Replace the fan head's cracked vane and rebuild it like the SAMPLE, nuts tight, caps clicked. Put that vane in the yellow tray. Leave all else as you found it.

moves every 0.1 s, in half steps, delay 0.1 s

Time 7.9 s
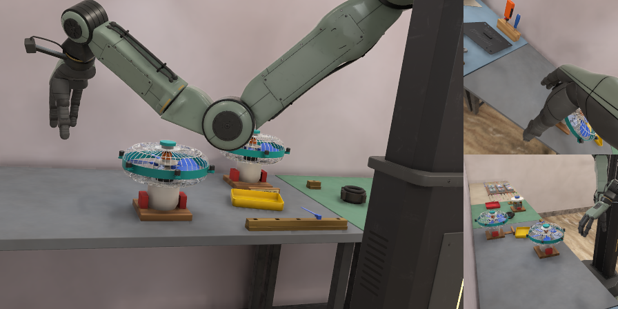C511 R407549527500600500457500590115t519487648i527625649m505626650r484626645e500532495

hold
Rm500498500
Ri497500500m500477498r500488501
Ri495500500m501448482r500451492
Ri493500499m502435455r502430465
Rm502452449r503439437
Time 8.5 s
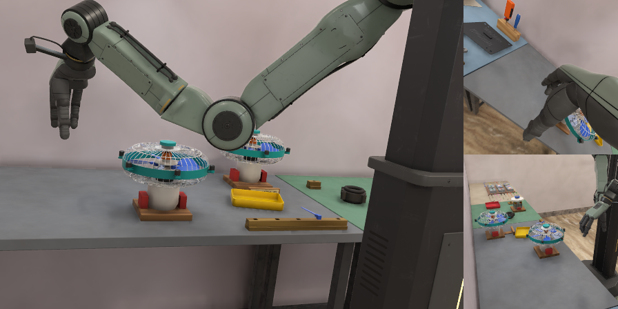C511 R407549527500600500457500590099t519487648i524624649m506587641r483594644e500532495

Rm502479463r504471444
Rm501495485
Rm501498492r500500491
Rm500499494
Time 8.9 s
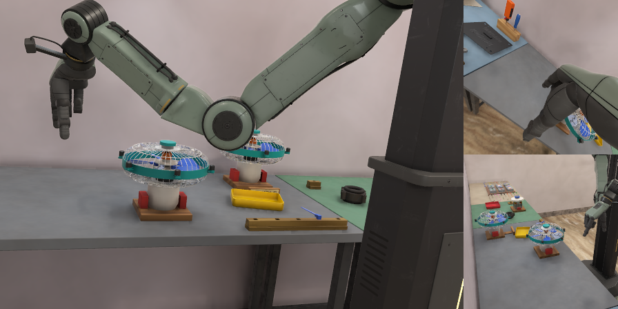C511 R407549527500600500457500590081t520487647i520621650m508553595r487549581e500532495

B501500503
B502500513
B504500525
R499500498 B506500537
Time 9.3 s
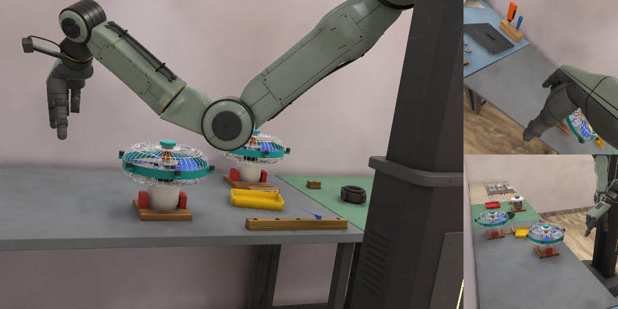C511 R406549523500600500455500589080t520487647i520621650m508552590r487549580e500532494

R498500496 B508500546
B509500554
B509501558
B509501559
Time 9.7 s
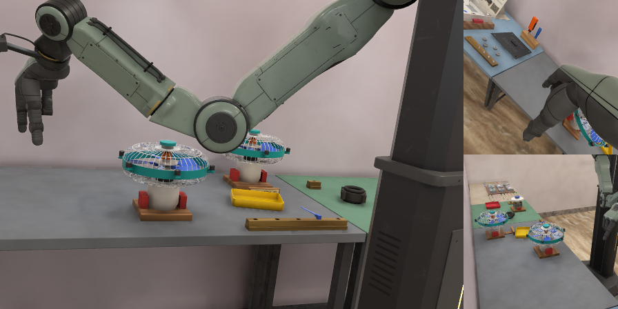C511 R398549500500600500442500582080t520487647i520621650m508552590r487549580e496532486

R501500497 B510501557
B509501553
B508500547
R501500502 B506500539
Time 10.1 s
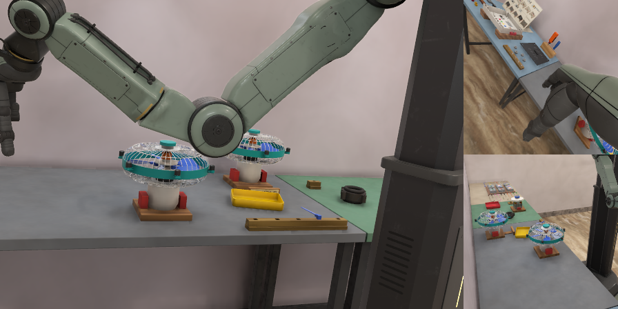C511 R394550472500600500429500571080t520487647i520621650m508552589r487549580e492532475

R501498502 B505500529
R501498502 B503500517
R500500504
R500500504
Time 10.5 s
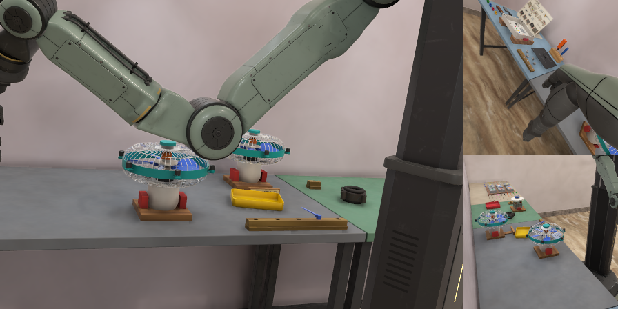C511 R394549460500600500424500565080t520487647i520621650m508552589r487549580e491532469

hold
hold
hold
R505496511t500501500i499500500
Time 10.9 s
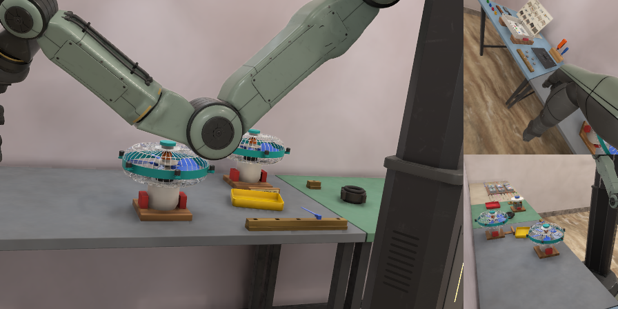C511 R394549460500600500424500565080t520487647i520621650m508552589r487549580e491532469

R512490525t500504501i500496500
R520492546t500507501i500493500
R528498562t500510501i500491500
R533502573500502500500t500511501i500491500
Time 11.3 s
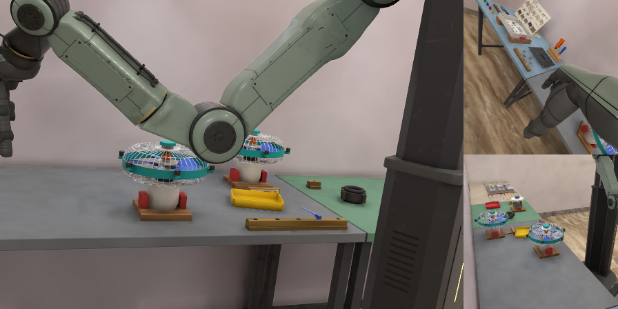C511 R397548468500600500424500565072t520492649i520614650m508552589r487549580e493534472

R535504578t500511500i500490500
R535506578t500511500i500489500
R535508578t500510500i500489500
R534508581502502499500t500510500i500489500
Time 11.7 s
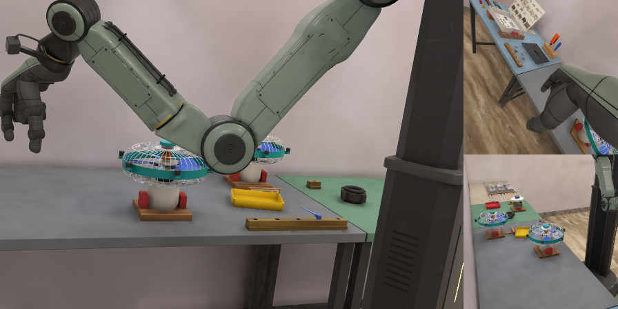C511 R405549485499600500425500566051t520506649i520602650m508552589r487549580e499540481

R534508581t500510500i500489500
R535510578t500509500i500489500
R535510578500502500500t500509500i500489500
R536510580t500510500i500494500
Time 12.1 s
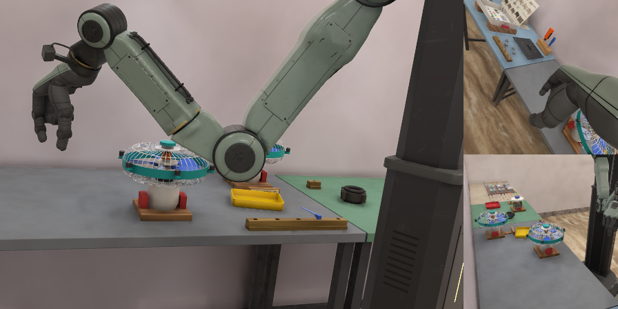C511 R413551503500600500425500566033t520518649i520588650m508552589r487549580e506545489

R536512580t500510500i500494500
R535512578502502499500t500506500i500498500
R535512578t501512497i502483496m500501499r500500498
R534512579500502500500t500501500i500498500m500501500r500500499
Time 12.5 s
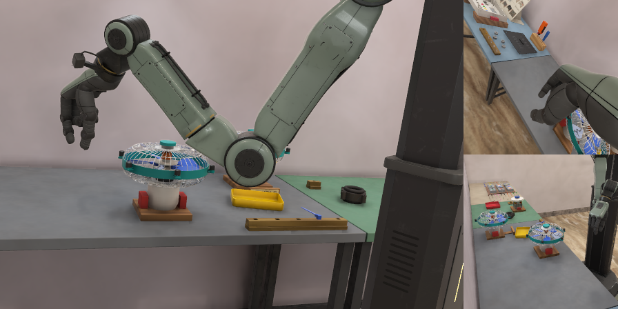C511 R420554520500600500426500567020t520528649i520582650m508552589r487549580e513549496

R535512578t500502500
R535512578502502499500t500511498i501493498m500500499r500500499
R535514578502502499500t500501500i500503500m500500501r500500501
R535514578
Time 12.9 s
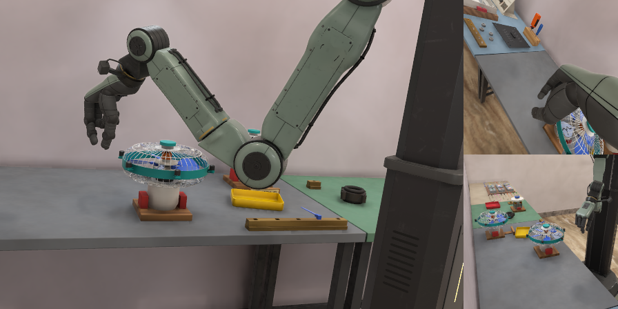C511 R428556538500600500427500568008t520536648i521573649m508553589r487549579e519551502

R535514578500502500500m500500501
R535516578i499503501
R535518577
R532518571502502499500
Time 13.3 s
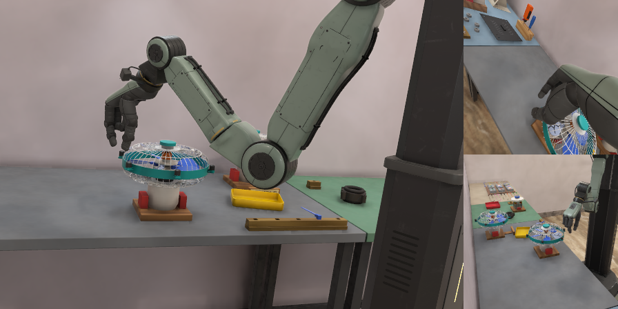C511 R436560555500600500427500569016t520532648i520581650m508553590r487549580e524552507

R527518560
R518518542
R512516525
R504510509
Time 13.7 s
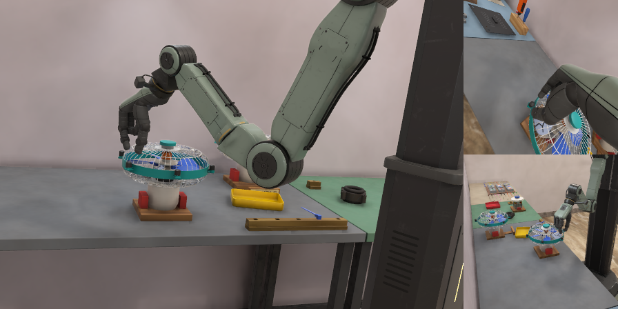C511 R441564567500600500428500569016t520532648i520581650m508553590r487549580e527553511

hold
R500500500
hold
hold
R497510499
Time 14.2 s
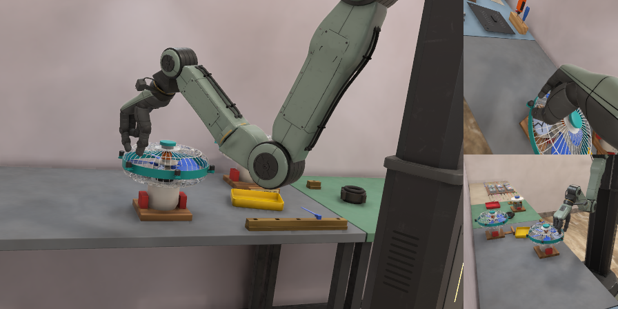C511 R442565568500600500428500569016t520532648i520581650m508553590r487549580e528553511

R493524499
R493532499
R493532499t499502500i500497500
R493528499498500501500t500505500i501494500
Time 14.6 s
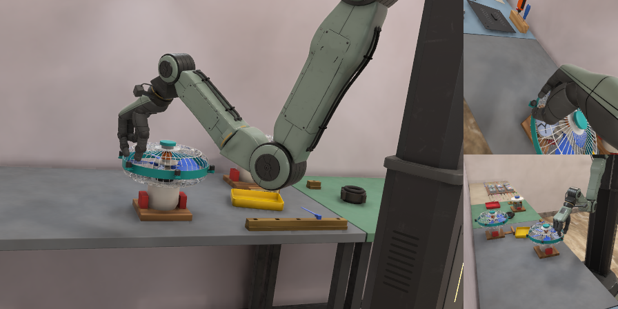C511 R441569568500600500428500569016t520532648i520581650m508553590r487549580e529553510

R495522498i501494500
R497512499t500504500i501494500
R500504500t500503500i501494500
Rt500503500i501494500
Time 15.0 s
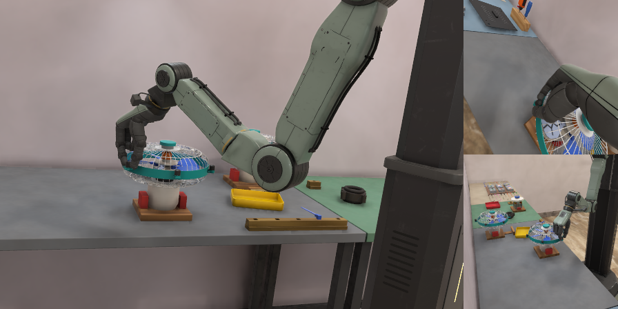C511 R439574568500600499428500569008t520536648i521575651m508553590r487549580e530554509

Rt500503500i500499499
Rt500504500
Rt500504500
Rt500504500
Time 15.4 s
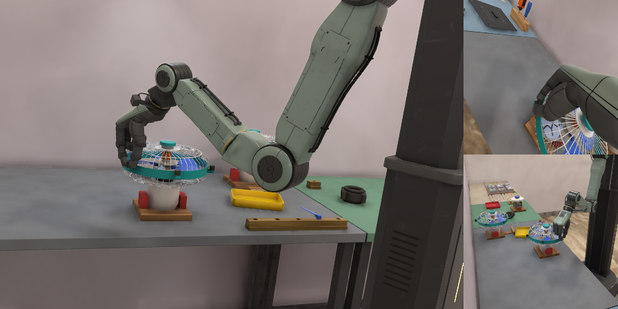C511 R439574568500600500428500569004t520540648i521574650m508553590r487549580e530554509

R500498500t500504500i499500500
R500496500t499500500i500499500
R500492500t500504498i501494498m500500499r500500498
R500490500t501509497i502489497m500499496r500500496
R500492500t501512496i502487496
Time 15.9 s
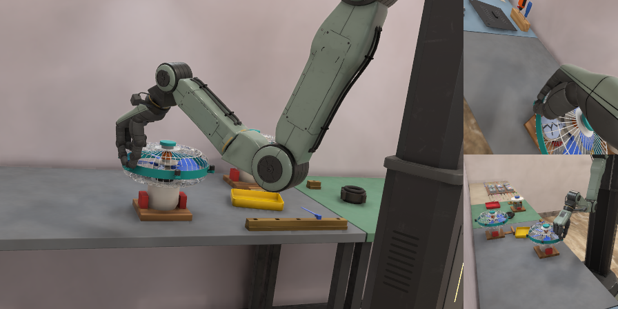C511 R440573568500600499428500569002t519543649i521574650m508553589r487549580e530554509

Rt501508498i501490497m500500496r500500496
Rt500502499i500497499m500500496r500500497
Rm500500496r500500497
Rm500500496r500500497
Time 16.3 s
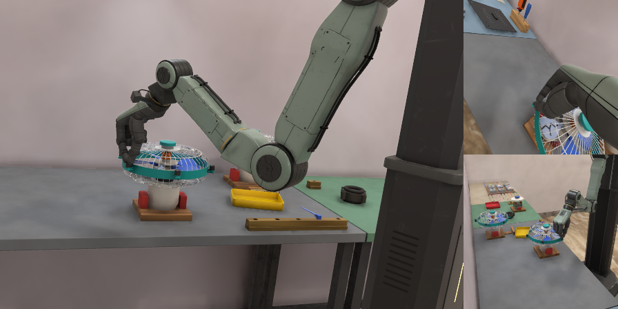C511 R439572568500600500428500569000t520549647i522567648m508552584r487549575e530554509

Rm500500498
Rt500500501m500500501r500500501
Rt500500501m500500502
Rt500499500i500501500m500500502
R500502500
Rt500498500i500502500
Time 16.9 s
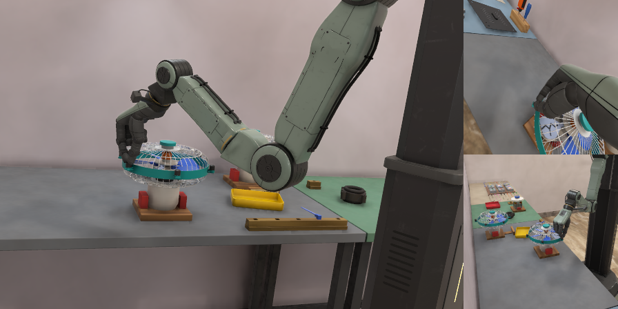C511 R439572568500600500428500569000t520548647i522568648m508552583r487549574e530554509

Rt500496500i499504500
Rt500488501i498511501m500500502r500500502
R502498499t500484501i498514501m500500503r500500504
R503484501t499488502i498512502m500499504r500500504
R505472502i499504501m500500503r500500503
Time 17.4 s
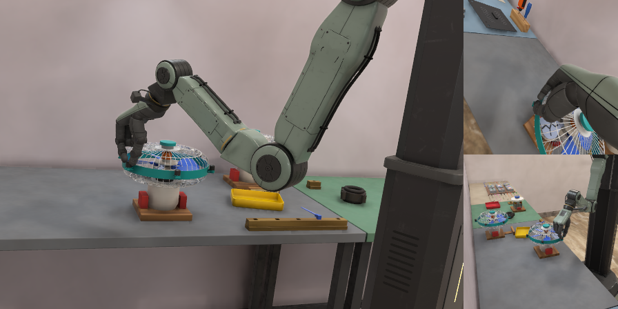C511 R440572568500600499428500569008t520538647i521577649m508552585r487549576e529554509

R508472503i500499501m500500503r500500502
R512478501
R509488500r500500501
R503496501
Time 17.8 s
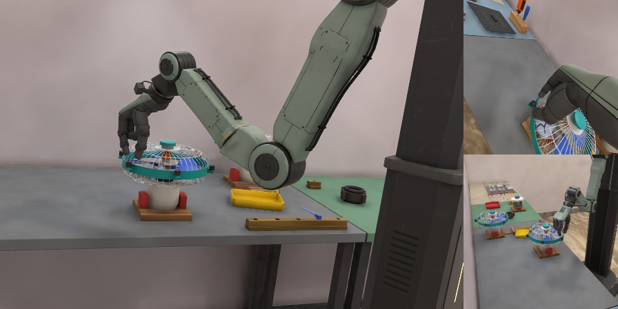C511 R441567568500600500428500569016t519532649i520581650m508552589r487549579e529553510

hold
hold
R496516500
R491532500t500502500i500497500
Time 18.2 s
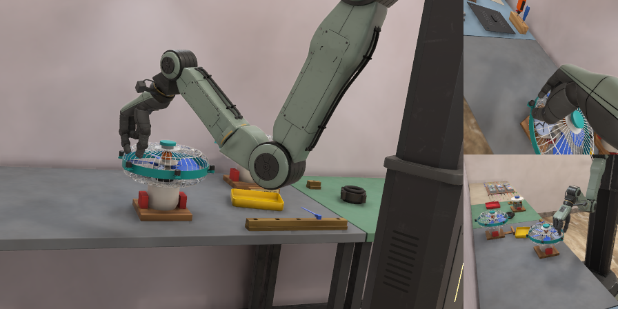C511 R442566568500600499428500569015t519532649i520581650m508552589r487549579e529553511

R490538498502500499500t500506500i500494500
R492532497
R495518498t500505500i501494500
Rt500505500i501494500
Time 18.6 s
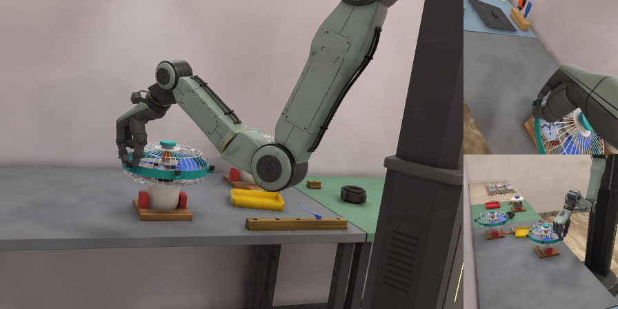C511 R440573568501600500428500569010t519535649i520577650m508552589r487549579e530554509

R500500500t500505500i501494500
Rt500505500i500499500
Rt500505500
Rt500504499i501493498
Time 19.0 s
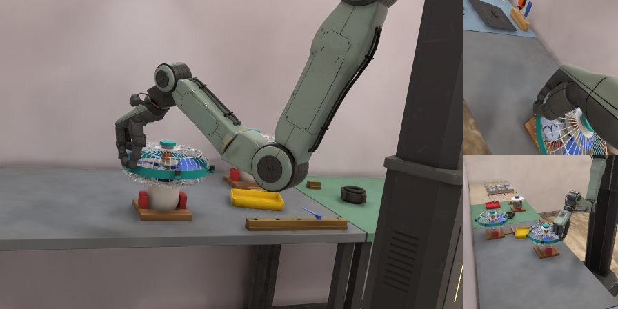C511 R439574568500600500428500569002t519541649i521573651m508552589r487549579e530554509

Rt501509497i502485496m500500497r500500497
Rt502515494i504479493m500500496r500500496
Rt502517494i504479493
Rm500500496r500500497
R501496497m500500496r500500497
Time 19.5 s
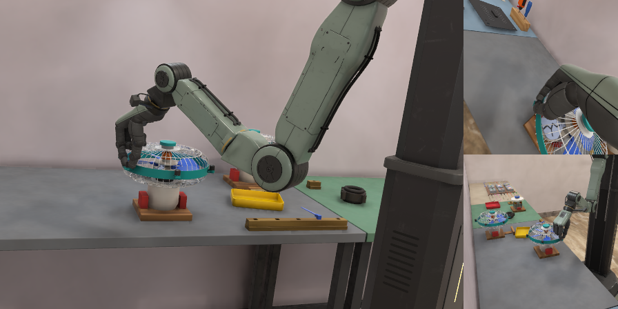C511 R439574568500600500428500569000t519543648i523571651m508552586r487549576e530554509

R501490497m500500496r500500497
R502486499m500500496r500500497
R502486499m500500496r500501497
R500494500t504511496i500486495r500501497
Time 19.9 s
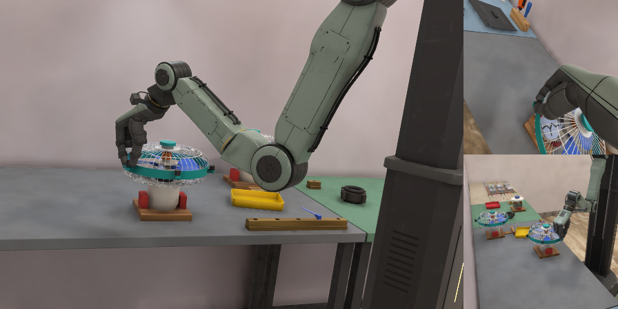C511 R439573568500600500428500569000t518543648i523570651m508552581r487549572e530554509

R498498501t504506498i499491497m500501497r500501497
Rt505507498
R500500500i501492498m500501498r500501498
R502498499t503508498i501493498m500501499r499502499
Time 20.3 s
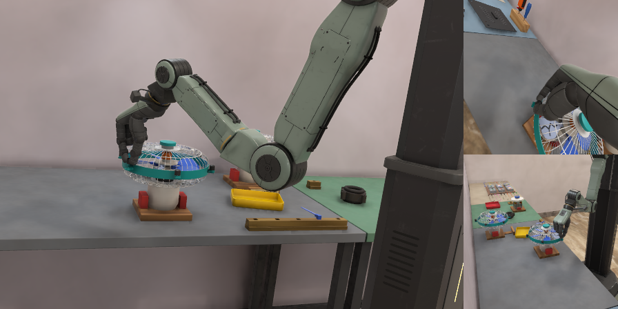C511 R439572568500600500428500569001t518541648i521570650m508553577r487550569e529553509

R500490496t502507498i501494498
R496484491t501506499i501494498m500500501r500500501
R484498476501504502500t500505499i501495499m500499503r500499502
R473518462501506502500m500499504r500499503
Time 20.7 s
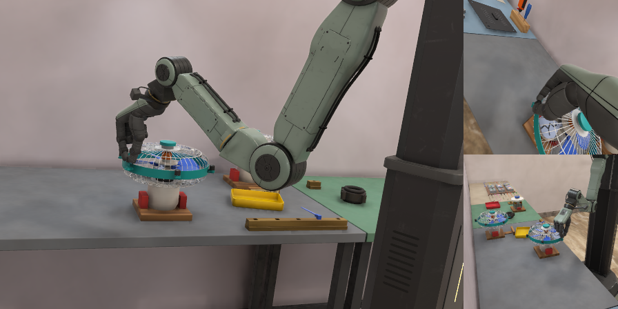C511 R439570567500600500428500569002t521541649i521570651m508554576r486552568e529553510

R459540451502510499500r500499503
R445558446503512501500m500500503r500499503
R435568453502514504500
R432572464501514502500
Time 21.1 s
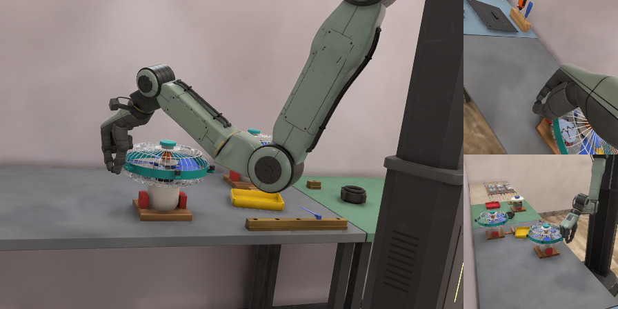C511 R432576558500600501432499573002t520541649i522571651m508553580r486550571e527553505

R430574478501514502500
R426574489502514504500t500506498i501493497m500500499r500500499
R429570501502514504500t500507498m500500498r500501498
R437564508504512503500t500508498i501493498
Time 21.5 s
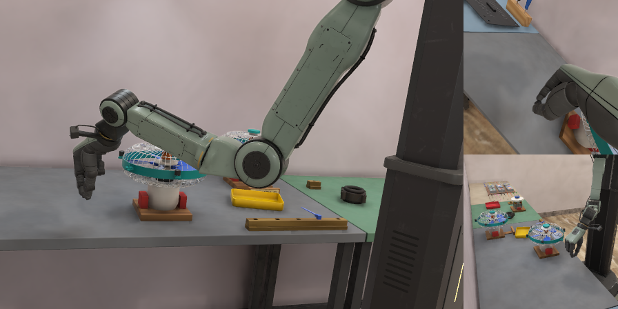C511 R415594551499600502442498581002t520541649i522570651m508553581r486550572e518550504

R450554511502508504500t501507498m500500498r500501498
R464544513502506504500m500500498
R481534511501504502500
R494524505
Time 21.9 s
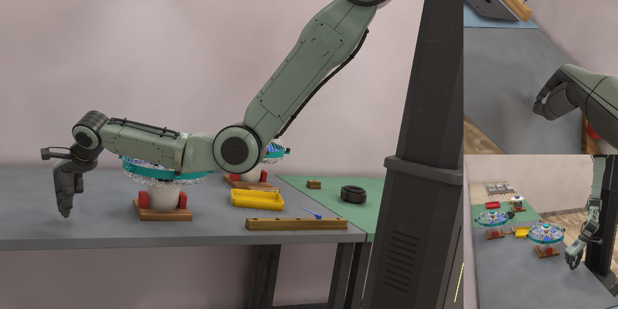C511 R403607553499600504447496585002t520541649i522571651m508553579r486551570e507545506

R499514503
hold
hold
Rt500506499
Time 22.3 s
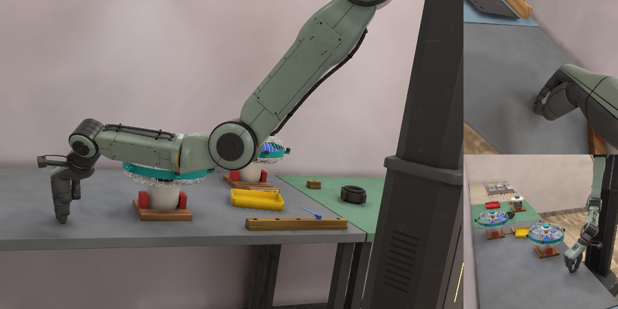C511 R402611554498600503448496585002t520541649i522571651m508553578r486551570e505544506

Rt500503499i500497499
Rt501500500i500501500
Rt500499500
R500498500i500501500
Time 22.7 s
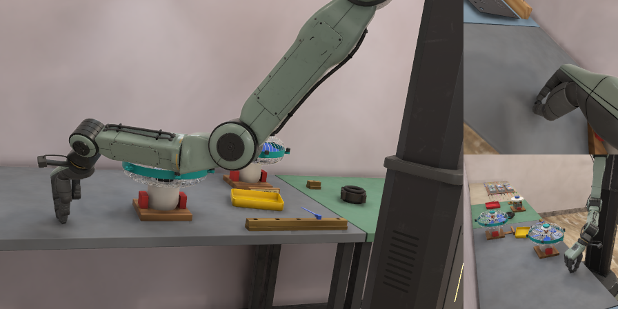C511 R402611554498600504448496585002t520540649i521571651m508553578r486551570e505544506

Rt500499500i500501500
Rt500498500i500502500
R501496502t500494500i499506500m500500502r500499502
R503482501500502500500t500492500i499509499m500501504r500498505
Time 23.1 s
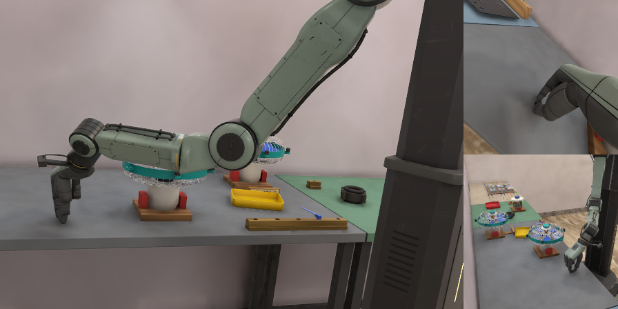C511 R402610554498600504448496585005t520539649i521573651m508553578r486551570e505544506

R504466505500506500500i499507499m500500505r500499506
R510446517500514500500t499497500m499500505r500499506
R519432531500520500500m499501504r500499505
R527422542497528499500m500500503
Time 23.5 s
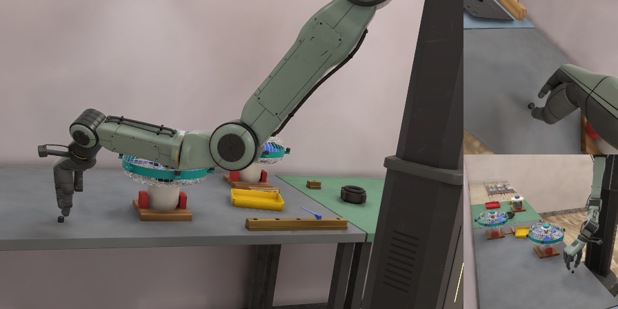C511 R403603555498600504453496588016t520531649i521581650m508553583r486549576e506544506

R531418550497532499500m500500503r500500502
R533418555499534498500
R536420561499536498500m500500502
R539426563497538499500m500500502
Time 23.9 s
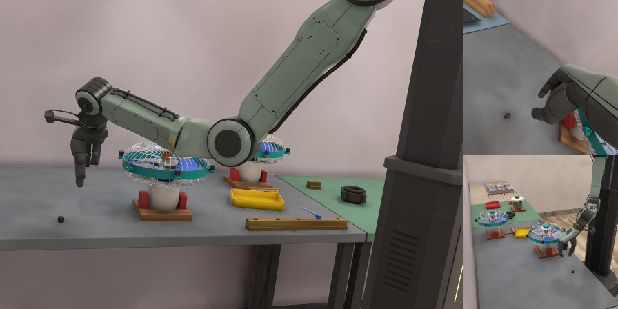C511 R410585566498600503474497597017t519531649i521581650m508553587r486548579e504542510

R541430567497538499500
R546438573498536496500m500499502
R548444577498534496500
R548460577499532498500
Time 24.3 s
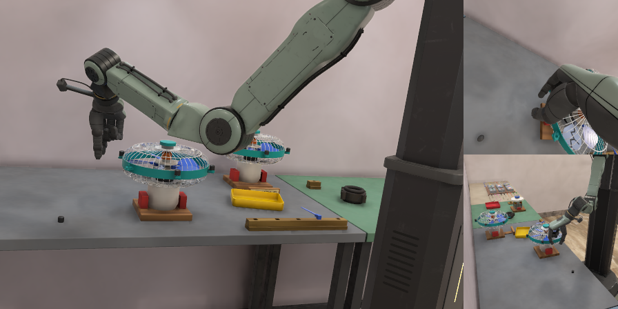C511 R419570580499600501502499600017t519531649i521581650m508553589r486548579e500538517

R545478571499526498500
R532498553499518498500
R519510531500512500500
R509508514
